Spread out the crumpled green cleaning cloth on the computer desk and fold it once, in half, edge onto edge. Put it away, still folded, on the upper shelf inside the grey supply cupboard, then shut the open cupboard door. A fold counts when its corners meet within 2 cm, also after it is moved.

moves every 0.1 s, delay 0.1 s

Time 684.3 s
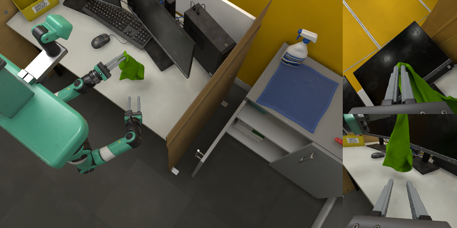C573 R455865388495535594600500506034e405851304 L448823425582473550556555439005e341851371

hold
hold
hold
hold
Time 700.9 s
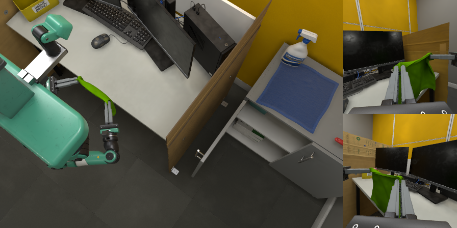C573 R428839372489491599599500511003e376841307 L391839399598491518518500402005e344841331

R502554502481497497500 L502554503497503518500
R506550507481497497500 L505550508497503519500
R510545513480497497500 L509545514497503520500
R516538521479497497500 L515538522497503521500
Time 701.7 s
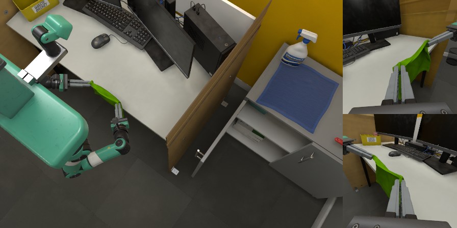C573 R436870382482537591598500519003e394848298 L398870409592537509510500401005e331848345

R528520538486500497500 L528520538499500514500
R528519538488500497500 L528519538499500513500
R528518538489500497500 L528518538499499512500
R528518537490501498500 L527518538499499510500
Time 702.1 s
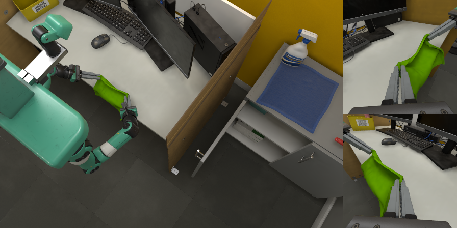C573 R446878395483553583598500520003e411851305 L408878423585553507509500400005e333851363

R527517536491501498500 L526517537499499509500
R526517535493502498500 L525517535499498508500
R525516534494502498500 L525515535500498507500
R525515533495502499500 L525515534500498505500
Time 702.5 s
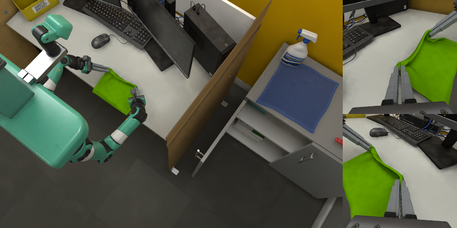C573 R455884409485562577598500519003e424850318 L418884436578562508510499401005e340850379

R523514531496502499527 L523514531500498504525
R516509521497502499500 L515510522500498503500
R508505510
hold
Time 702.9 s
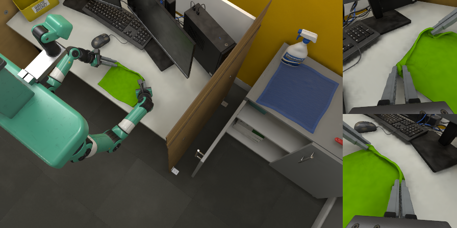C573 R464889420487566574599500517003e432847328 L426889447574566509512500401020e348847391

hold
hold
hold
hold
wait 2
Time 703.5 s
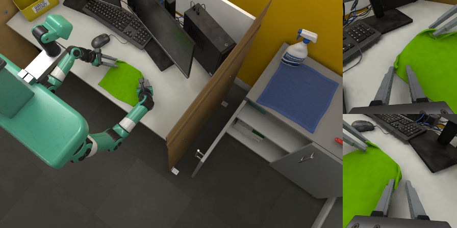C573 R464889420488567574599500516030e433846329 L427889448574567510513500401030e349846391

R499499498 L499498500
R499488496 L497486500
R500475491 L492473499
R501468481499499500500 L482468496500501501500
R502469470498497500500 L472469492499502502500
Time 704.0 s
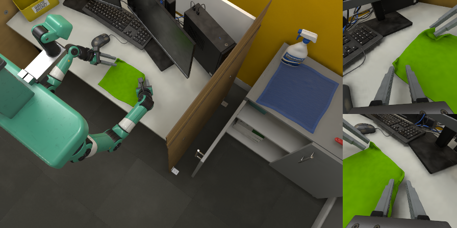C573 R464884418488567573599500516030e432847328 L425883448574567510513500401030e348847391

R501473460496496500500 L461474489499504504500
R501476453496495499500 L455477487499505504500
R501478449495495499500 L452478486500505505500
R501478448495495499500 L451478485500505505500
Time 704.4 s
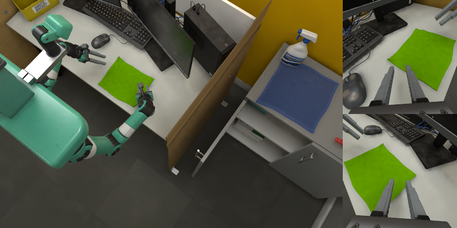C573 R465874404485570570598500521030e432848324 L411874444571570506509500400030e344848389

R501478448495495499500 L450478485499505505500
R500480451496495499500 L453480486499505504500
R500486466 L467487490
L484494495500502502500
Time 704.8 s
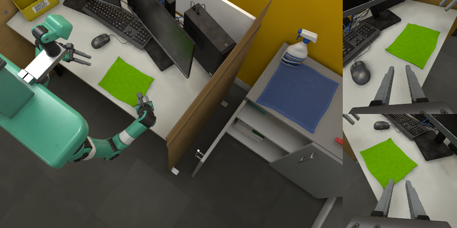C573 R465866386483574565597499526030e432849319 L394866439568574503504500400030e339849387

R500498495
hold
L500500500
R498502500499499500500 L501502497
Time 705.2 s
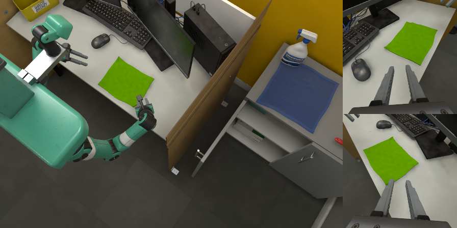C573 R465865384482574565596500527030e432849318 L392865438567574502502500400030e338849387

R491512503499495500500 L509512487500503500500
R482523505499490500500 L517523475500507501500
R475531506498487500500 L523531466500510502500
R474533506498485499500 L525533463500510502500
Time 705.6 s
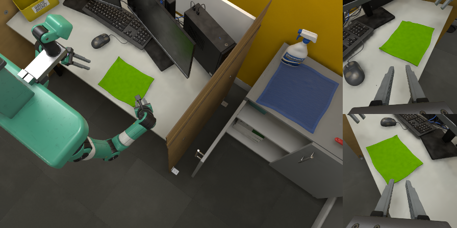C573 R461870385477575562594500534030e431849318 L395870433566575498497500400030e339850384

R474533506498485499500 L524532464500510502500
R476532505499487499500 L522532466500509501500
R482529503499490500500 L517530474500507501500
R489527502500494500500 L511527484
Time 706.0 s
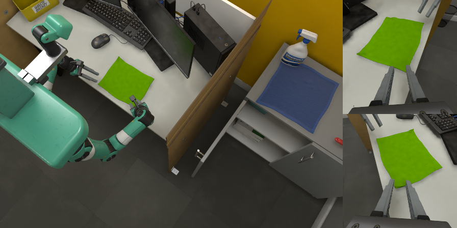C573 R452882387468576556587500550030e427850317 L404882420564576491485500401030e338851376

R495525501500497500500 L505524492500502500500
R498522501 L501522497
R499515500 L500515499
hold
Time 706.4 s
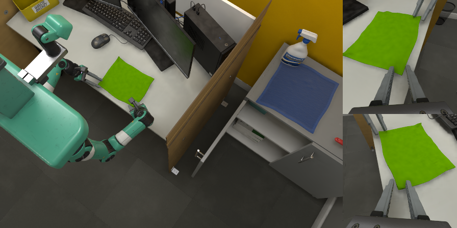C573 R450890387465576555585500553030e426850317 L406891417563576489483500402030e337851373

R500505499499500500471 L499504500499500501490
L499504500499500501490
L499504500499500501490
R498504498 L499504497499500501490
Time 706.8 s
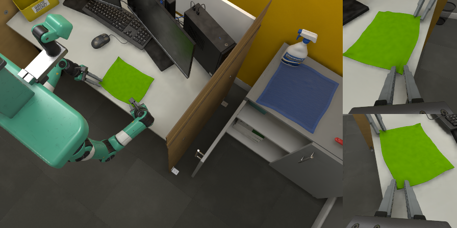C573 R451891388466576556584499554015e426850317 L406891418564576489482501402019e337851373

L499504497499500501490
L499504497499500501490
L498504496499500501495
hold
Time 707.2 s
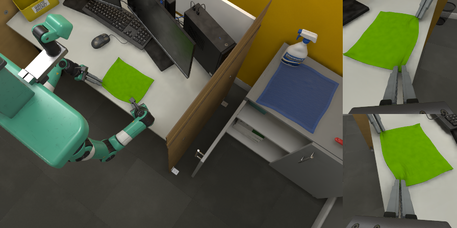C573 R451890388466576555584499554003e426850317 L406891418564576489483501402009e337851373

L498504497499500501495
hold
hold
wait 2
L498504497499500502490
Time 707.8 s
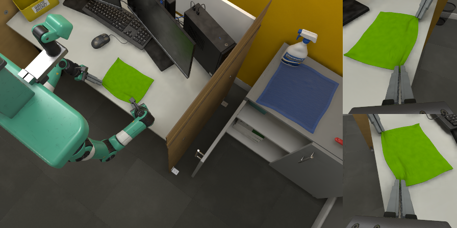C573 R451890388466576555584499554003e426850317 L406891418564576489483501402003e337851373

hold
hold
L498504497499500501500
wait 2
R502492505499501501500 L503491504499499501500
R506480512499503501500 L508479511499498500500
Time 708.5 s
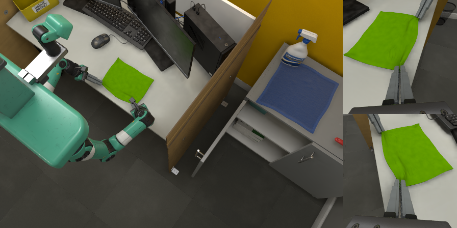C573 R451890388466576555584499554003e426850317 L406891418564576489483501402003e337851373

R512470521501504501500 L513470520500497499500
R517469526502505501500 L517469527500496498500
R518476530503507501500 L519475531500495497500
R519484533504509502500 L520483535499493496500
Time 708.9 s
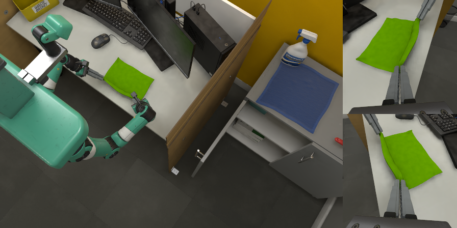C573 R455882394467576557587500550003e431849321 L410882424565576491486500401003e341850380

R520493535504509502500 L521493537499493496500
R520500534503509501500 L521501536500493496500
R520507531502508501500 L520508533501493497500
R519512529502507500500 L519512530501493498500
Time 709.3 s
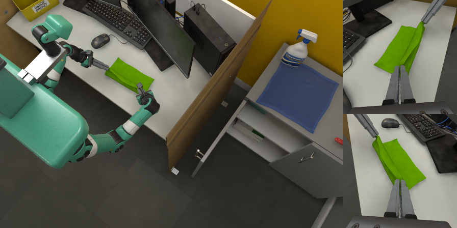C573 R461878406471573563591500541003e436846328 L418878436569573495494499400003e346847389

R519515527502506500500 L518515528500494499500
R519516527501506499500 L518516527500495499500
R519517527501506500500 L518517527500495499500
R518517525501505500527 L517516525501495499527
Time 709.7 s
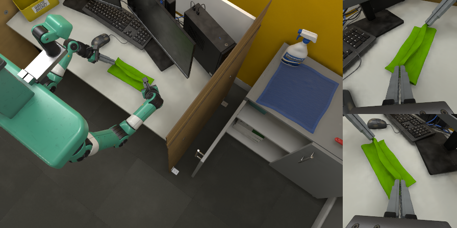C573 R468883416476571566594500534003e441842333 L425883447570571500500499400003e350844396

R512512517 L512512518501496500500
R506506508500502499500
hold
hold
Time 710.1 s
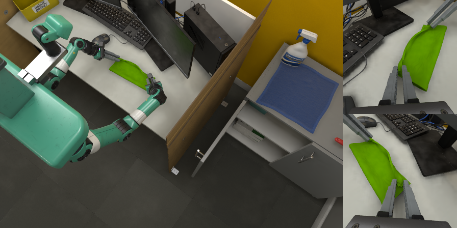C573 R473888423478570568595500530025e445838338 L429888454571571503505500400018e354841400

hold
hold
hold
hold
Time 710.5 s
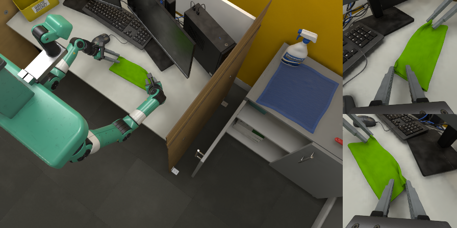C573 R473888423479571568596500529030e444839338 L429888453570571504505500400030e354841400

hold
R501497499 L499497500
R502483495 L495483500
R503469489500499500500 L489468499500501500500
R501461475499498500500 L476461492500502500500
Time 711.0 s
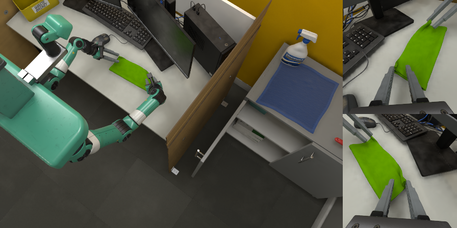C573 R474884422479571568596500529030e444839338 L428884453570571504505500400030e353842400

R497461461499496500500 L464462484500504501500
R494464450499495500500 L455464476499505501500
R492468447499494500500 L454467474499505501500
R494478463 L467478482500504501500
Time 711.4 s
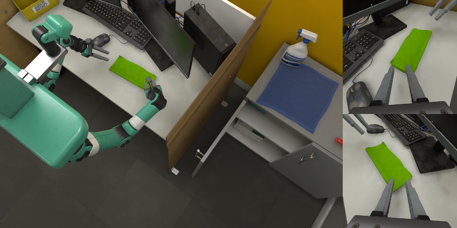C573 R473871408477571566594499533030e443842332 L416871448570571501501500400030e348844397

R496489481 L484490491
hold
hold
hold
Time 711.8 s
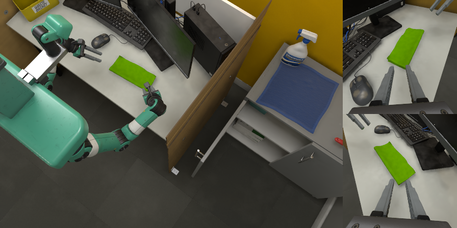C573 R471866401475572565593500536030e442843328 L409867444570572499499501400030e345846395

R485505516500495500504 L492503491499499501500
R471509531500491500508 L484506484499498501500
R459513542500488500500 L478509479500497501500
R457513543500488500509 L477510478500497501500
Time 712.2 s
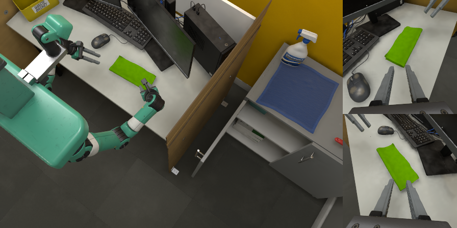C573 R465868408471572563591500542038e442843330 L406868441569572500500500400030e344847392

R457513543500488500500 L478510477500497501500
R458513543500488500504 L478509477500497501500
R457513543500488500500 L477509477500497501500
R457513543500488500503 L477509477499497501500
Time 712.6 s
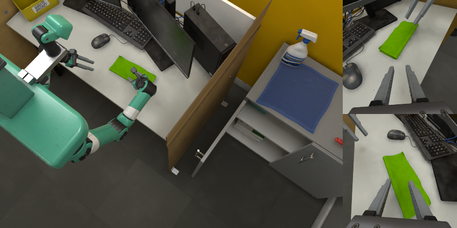C573 R450873423461572558583500556045e439840339 L398871433568573503504500400030e339850381

R458513542500488500500 L478510477499497501500
R461513541501488500500 L479510477500497501500
R466515535501490500500 L479511476500497502500
R473517527501493500500 L480512474
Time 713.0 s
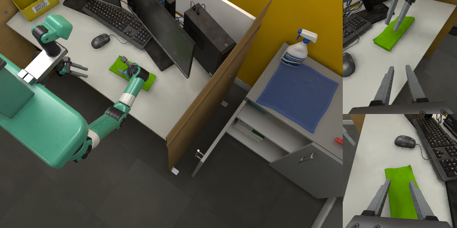C573 R435878438453572551574500568048e438833351 L390874425567574506508500400030e335851370

R481520519500496500500 L482514473499498502500
R488522513 L484516471499498502500
R492524509 L485516471499498502500
R494523506 L486515472500498502500
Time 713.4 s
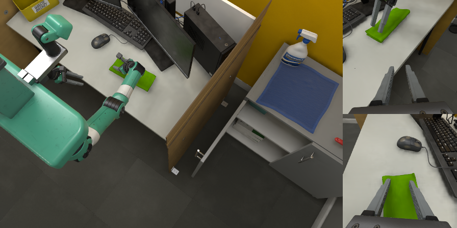C573 R429885445450572548570501571048e437825361 L383880415565576507511500401030e332851357

R497516503 L490511481
hold
R500503501 L499502498
R500503500500500499490
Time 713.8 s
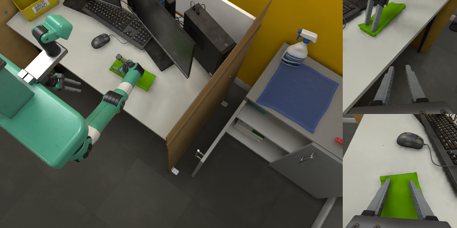C573 R428890446450572549570500571048e438819365 L380883409564576508513500401030e331848346

R499503499500500499490
R499503499499500500490
R499503498499500500490
R499503498499500500490
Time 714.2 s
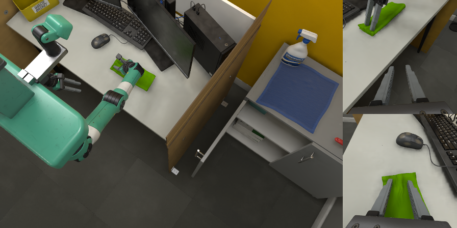C573 R428890447450572549570500571038e438819366 L380883409564576508512500401030e331848346

R499503498499500500490
R499503498499500500490
R499503498499500500490
R498503497500500499490
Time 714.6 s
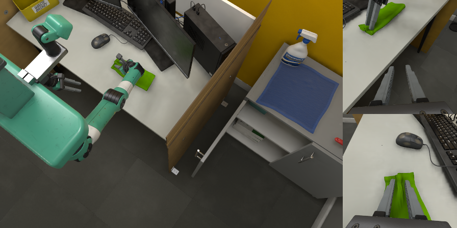C573 R428890447450571549570500571019e439817367 L380883409564576508512500401030e331848346

R498503497499500499490
R498503497499500500492
R499503497499500500495
R499503497499500500495
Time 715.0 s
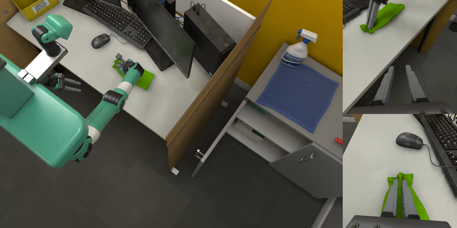C573 R428890447450572549570500571008e438819366 L380883409564576508512500401030e331848346

hold
hold
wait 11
L499500498
hold
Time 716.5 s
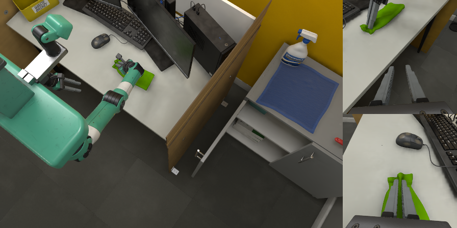C573 R428890447451572549570500571008e438819366 L380883409564576508512500401030e331848346

hold
hold
R501492496500500501500 L498504495
R503481495502501502500 L496508492499500501500
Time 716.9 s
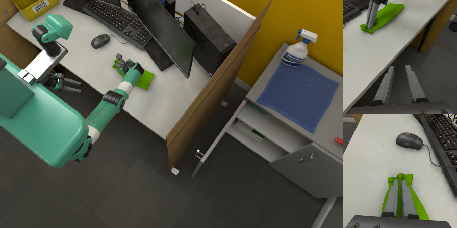C573 R428889447450572549570500571008e438819366 L380883409564576508512500401030e331848346

R506470494503502503500 L495511489
R508462494504503504500 L494513489500500501500
R509456493504504505500 L494514488500500501496
R510453491505506505500 L494514488
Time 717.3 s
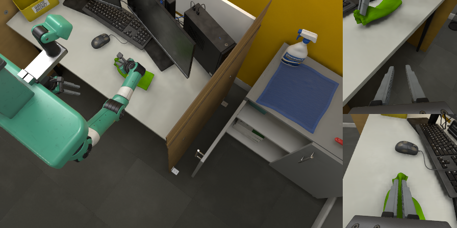C573 R430879445449568553572500569008e437828359 L378887405563577508512500401030e331847342

R511452489506508505500 L494514488500500501491
R512451488507510505500 L495513490
R513451486507512505500 L496511492500500501493
R514451484508514505500 L497510493
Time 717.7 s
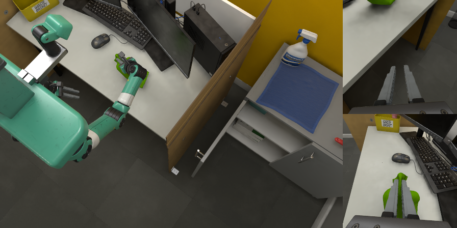C573 R434862441452561563579499562008e437834351 L376892401562578508512500401015e332845337

R515451483508515505500 L497510494500500501495
R515451482508516505500 L498510494
R516453482508516505500 L498509494500500501500
R518460480507514505500 L498508495
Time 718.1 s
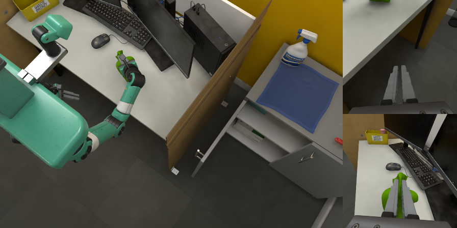C573 R439844435462552576589498546008e436839343 L375895399562578507512500401007e332844335

R521469477506513504500 L498507495500500501492
R524481474504512503500 L499505497
R527493471503511502500 L499504498
R529504467502509502500
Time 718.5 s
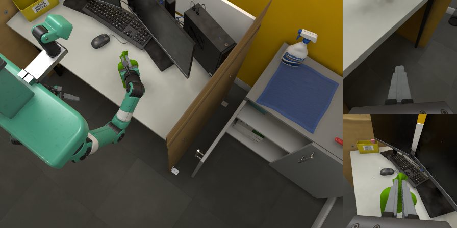C573 R447834427472545585595500531008e436842337 L375898397561579507512500401000e332843333

R530511463501508501500
R529515460500508501500
R527515458500508500500
R524515456500508500500
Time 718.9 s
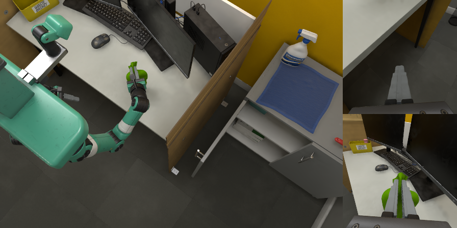C573 R457837413480543588598501521008e435846328 L375898397561579507512500401000e332843333

R521514454500509500500
R518513452501509501500
R515512452501510501500
R512510451502510501500
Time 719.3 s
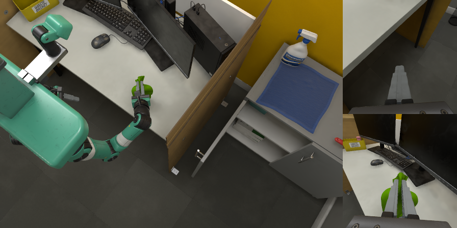C573 R465842396490542590599501511008e430849317 L375898397561579507512500401000e332843333

R508509450502511500500
R504506449503512500500
R500504449504513499500
R495500449505515499500
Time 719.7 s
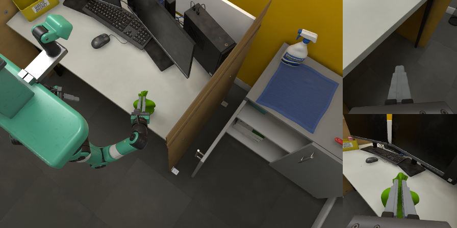C573 R467845378502539592600501497008e419851309 L375898397561579507512500401000e332843333

R492497454505515498500
R493497470
hold
R500500497500501500500
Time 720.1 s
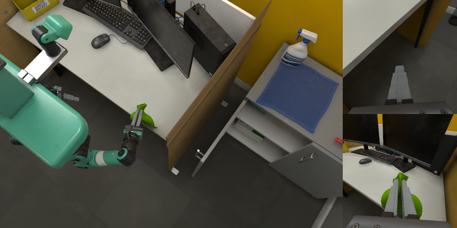C573 R465844364517534592598500482008e403851309 L374898397561579507512500401000e332843333

hold
R500500500
hold
hold
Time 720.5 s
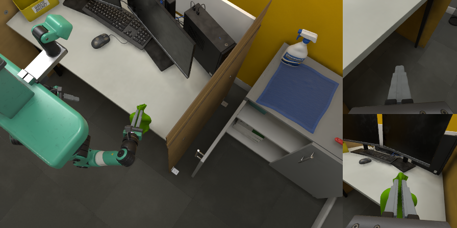C573 R465844364517534592598500482008e402850309 L375898397561579508512500401000e332843333

hold
hold
R500500500500501500500
hold
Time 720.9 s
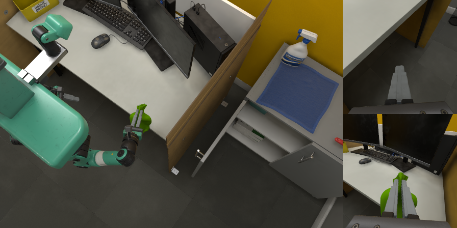C573 R465844364517534592598500482008e402850309 L375898397561579508512500401000e332843333

hold
hold
hold
hold
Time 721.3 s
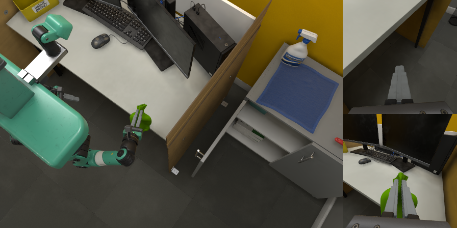C573 R465844364517535592598500482008e402850309 L375898397561579508512500401000e332843333

hold
hold
hold
hold
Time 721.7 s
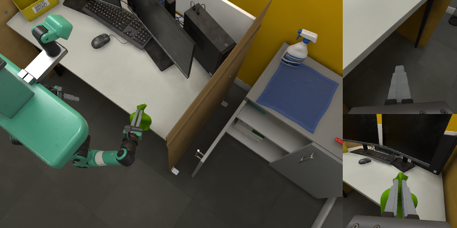C573 R465844364517535592598500482008e402850309 L375898397561579508512500401000e332843333

hold
hold
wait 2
B495496500
B487488500
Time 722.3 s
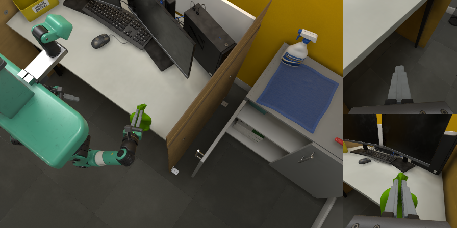C573 R465844364517535592598500482008e402850309 L375898397561579508512500401000e332843333

B477480500
B469472500
B461465500
B456460500
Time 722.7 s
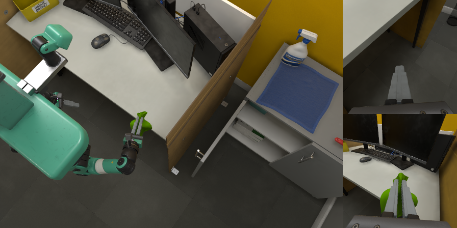C573 R466844352517534592598500482008e403850298 L376898386561579507512500401000e333843321

B453458500
B453458500
B455459500
B459463500
